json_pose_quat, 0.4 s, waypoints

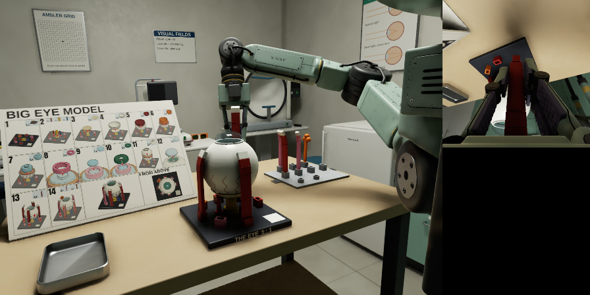R 632 190 157, -36 9 -93, -26 -97 0, 21. Base. Camera -59 412 282, 95 -25 -20, -26 -96 -4
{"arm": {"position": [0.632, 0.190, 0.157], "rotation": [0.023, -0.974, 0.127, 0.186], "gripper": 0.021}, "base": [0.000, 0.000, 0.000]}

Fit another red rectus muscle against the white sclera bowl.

{"arm": {"position": [0.595, 0.250, 0.116], "rotation": [-0.009, -0.982, -0.040, 0.183], "gripper": 0.013}}
